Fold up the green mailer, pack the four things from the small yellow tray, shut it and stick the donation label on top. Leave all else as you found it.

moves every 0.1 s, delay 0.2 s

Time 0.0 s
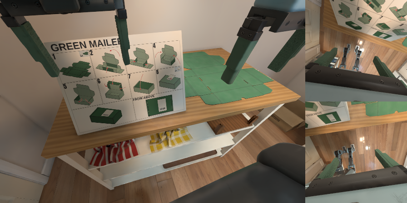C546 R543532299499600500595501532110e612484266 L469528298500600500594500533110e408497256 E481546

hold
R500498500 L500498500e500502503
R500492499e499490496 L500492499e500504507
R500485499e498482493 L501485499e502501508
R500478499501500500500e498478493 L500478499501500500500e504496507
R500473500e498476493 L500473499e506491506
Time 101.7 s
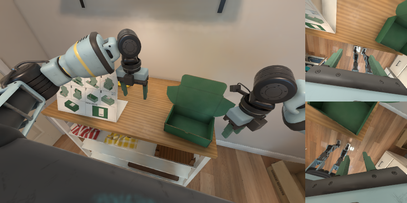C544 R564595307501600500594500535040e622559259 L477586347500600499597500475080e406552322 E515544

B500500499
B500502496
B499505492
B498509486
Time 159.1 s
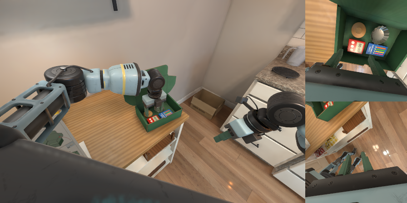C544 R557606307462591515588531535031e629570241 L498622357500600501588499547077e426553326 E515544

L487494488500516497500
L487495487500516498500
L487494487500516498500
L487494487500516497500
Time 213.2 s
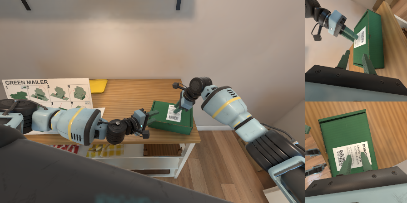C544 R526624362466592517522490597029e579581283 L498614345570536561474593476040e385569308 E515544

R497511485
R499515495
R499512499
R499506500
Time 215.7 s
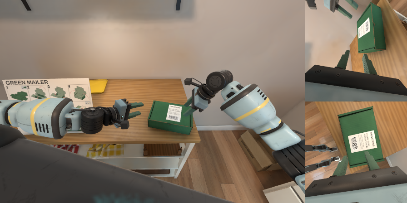C544 R538608347464592513522495597058e598580274 L482602345570538561471593475040e371558298 E515544

R528483481
R522486485497500501500
R512492491
hold
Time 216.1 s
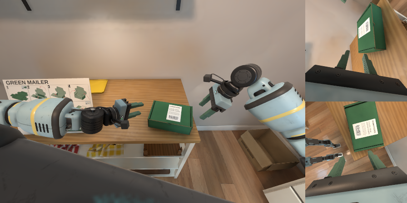C544 R551600338464593510522498598070e607578269 L482602345570538561471593475040e371558298 E515544

hold
hold
hold
hold
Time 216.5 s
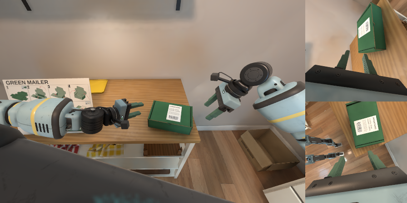C544 R554598336464593508522500598070e608577268 L482603345570538561471593475040e371558298 E515544

hold
hold
hold
hold
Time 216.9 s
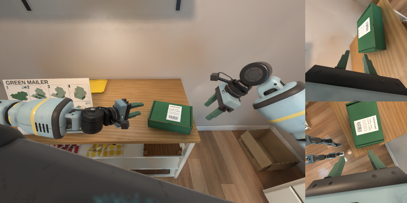C544 R553598336464593508522500598070e608577268 L482602345570538561471593475040e371558298 E515544

hold
hold
hold
hold
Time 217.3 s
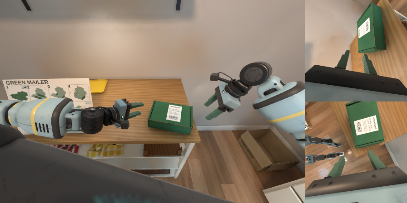C544 R553598336464593508522500598070e608577268 L482602345570538561471593475040e371558298 E515544

done
